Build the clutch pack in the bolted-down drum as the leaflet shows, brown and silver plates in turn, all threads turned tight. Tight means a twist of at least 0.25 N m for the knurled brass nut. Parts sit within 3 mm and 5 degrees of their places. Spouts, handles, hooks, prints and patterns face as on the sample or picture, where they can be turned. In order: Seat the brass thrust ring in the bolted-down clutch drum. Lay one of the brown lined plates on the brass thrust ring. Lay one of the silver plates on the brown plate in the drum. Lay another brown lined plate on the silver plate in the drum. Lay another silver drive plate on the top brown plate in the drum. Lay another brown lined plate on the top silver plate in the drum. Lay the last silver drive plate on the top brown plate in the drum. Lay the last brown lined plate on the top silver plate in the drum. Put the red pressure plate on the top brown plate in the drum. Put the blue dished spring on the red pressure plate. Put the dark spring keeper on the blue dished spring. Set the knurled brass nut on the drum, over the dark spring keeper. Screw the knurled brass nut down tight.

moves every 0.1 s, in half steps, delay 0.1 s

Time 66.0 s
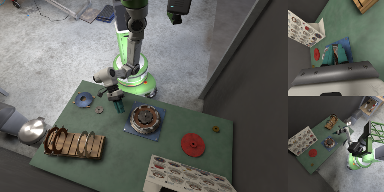C559 R465709346529563428425562524016e474725447

R411470440515484542500e342426439
R405466435516484546500
R402466432516484548500
R402468430516484548500
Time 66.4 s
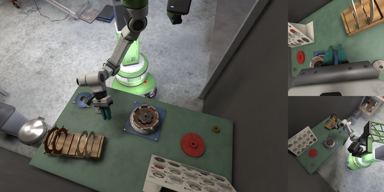C559 R447704333516578439408534520016e441710434

R404474431516484546500
R430494443510488532500
R463516460504494517500
R486520479
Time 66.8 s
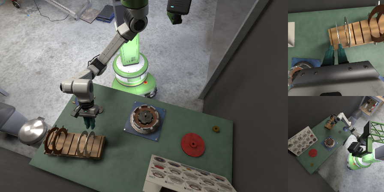C559 R428699319497586449401503511016e425692420

R496510491
R498504499500500500500
R500502500
hold
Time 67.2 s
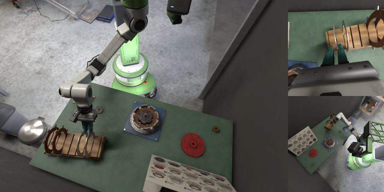C559 R426702316495586449401500511016e425691419

hold
R500514492
R498530484
R499536480499498502500
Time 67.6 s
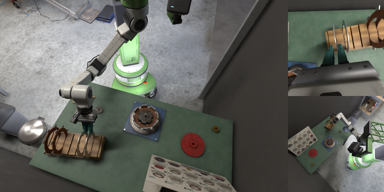C559 R426704315495586449401500510016e426691419

R498530484
R500518490
hold
hold
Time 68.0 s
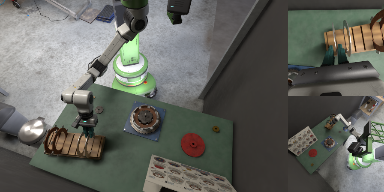C559 R426709312494586449400499510016e427693418

hold
R500500500500500500484
hold
hold
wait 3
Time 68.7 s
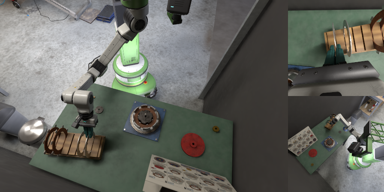C559 R426709312494586449400499510004e427693418

R500498500
hold
hold
R502472516
R506444533500500498500
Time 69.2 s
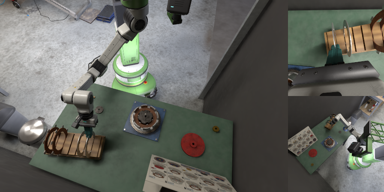C559 R426709312495586449400499510002e427693418

R518420541501500496500
R540418537504496491500
R581438517509492479500
R614468496515488467500
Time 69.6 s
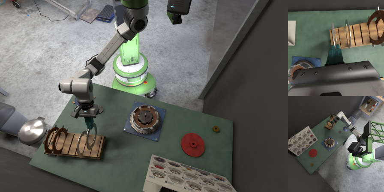C559 R432693320499587450400504508002e424689418

R631486496518484456500e519484452
R627490512519482452500e511490470
R613494531520482450500e500494492
R602498546520482450500e503508505
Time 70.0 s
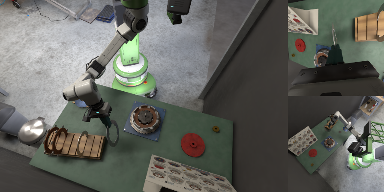C559 R458691321532588464406534499002e427686410

R589500560520484450500e507524521
R583504570520482450500e515540527
R579508577522482449500e529554532
R575516578522482449500e534560539
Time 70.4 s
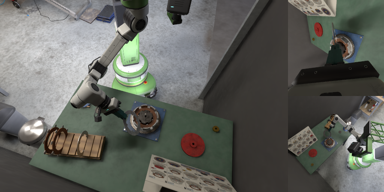C559 R477691333565574483424565496002e428690412

R572540573519484454500e539564550
R561562561515486461500e548568552
R540566537510492475500e545554540
R518558516505496488500
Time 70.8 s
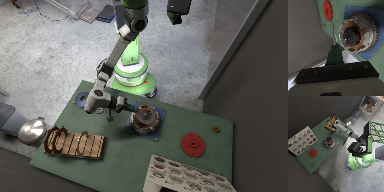C559 R491701347585552499448585499002e437703422

R503536505
R500516502
R498504500
hold
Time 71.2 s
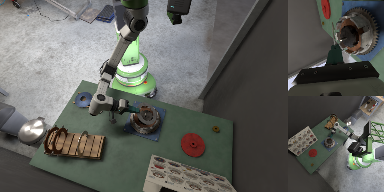C559 R492707348586550500450586500002e441707425

R500498500500500498500
hold
R500502500
R500516500
R500530500500498498500
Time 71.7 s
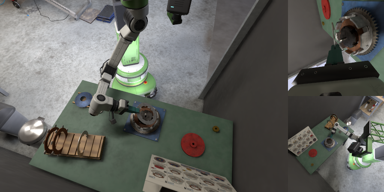C559 R492708348587550500450587499002e441708425

R500532500
R500524500
R500512500
hold
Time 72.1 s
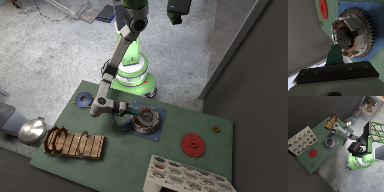C559 R492714348587549501451587499002e443709426

hold
R500498500500500500514
hold
hold
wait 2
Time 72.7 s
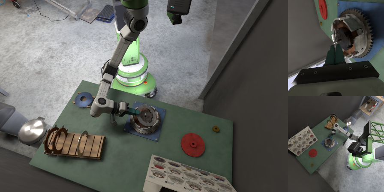C559 R492714348587550501450587499011e443709426

hold
R498500500
R485500500
R469496500
R454480499500502502500
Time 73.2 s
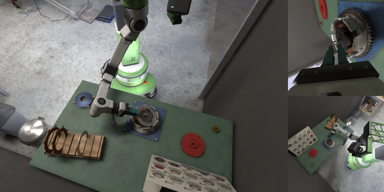C559 R491714348587549501451587499016e442709427

R444466498497502505500
R418462487492506516500e438454501
R394468479486512528500e425442504
R378476473482514535500
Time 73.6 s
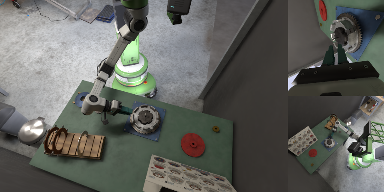C559 R479709347584554498446584498016e435703426

R375482470483514537500
R373482470481516540500
R371482470482516542500
R371482471481516540500
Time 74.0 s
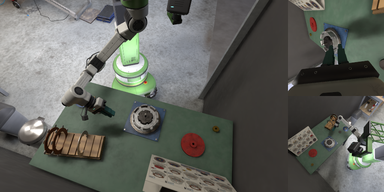C559 R456705342569571484428569495016e421692428

R371480471481516540500
R369480471481516540500
R370478469481516540500
R369478471481516540500
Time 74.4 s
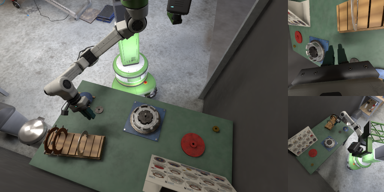C559 R425700335540585465409541497016e412681431

R371478471481516540500
R371478471481516540500e485476508
R379484469481516538500
R414502468486512528500
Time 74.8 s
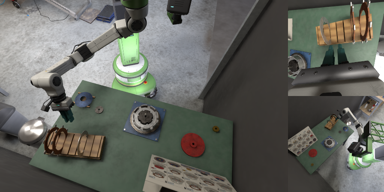C559 R398696328510586450401514504016e408674433

R453520470494506516500
R484522477498502507500
R496512491
R500504498
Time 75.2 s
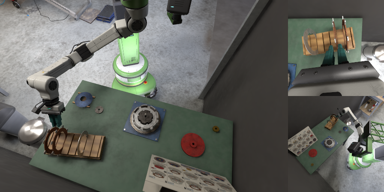C559 R385698323496583445400501509016e407673432

hold
hold
R502500500
hold
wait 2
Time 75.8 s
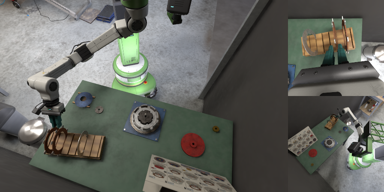C559 R385699322496583445400501509016e408673432

R502500501
hold
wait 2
R500514490
R497528478
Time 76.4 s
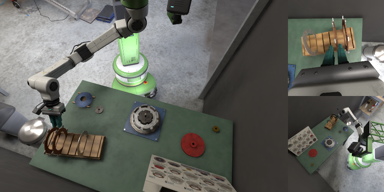C559 R385699322496583445400501509016e408673432

R498536474500502502500
R497530480499502502500
R499518488
hold
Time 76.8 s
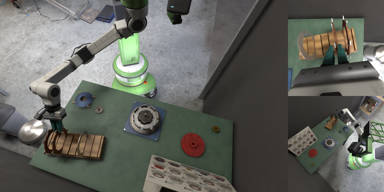C559 R385705318495583445400500510016e409674428

hold
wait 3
R498498500
hold
hold
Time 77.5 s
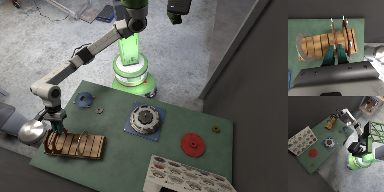C559 R385706317494583444400500510016e410674428

hold
R500498502500500500484
hold
R500500500
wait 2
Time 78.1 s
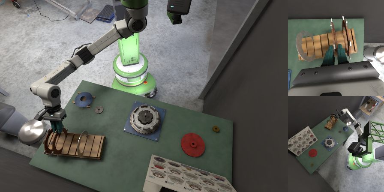C559 R384706317494583444400500510012e410674428

hold
hold
hold
R502476516
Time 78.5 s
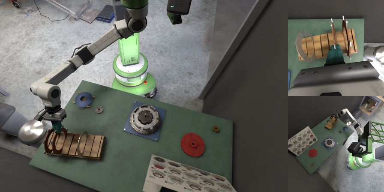C559 R384706317494583444400500510004e410674428

R504448534
R507420552500500498500
R514410565500500494500
R533412572502500485500
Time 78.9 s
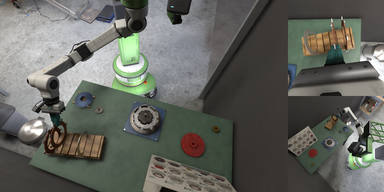C559 R385694325495583444401501510004e407672433

R556424575503498472500
R582448570506498459500
R599466566508498449500
R612484561507498445500e522548513
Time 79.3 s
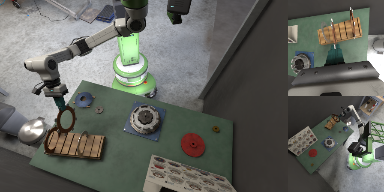C559 R398680340513584447403522510004e404671442

R619494555507498447500
R623504547508498449500
R626508541507498453500
R628514532506498457500
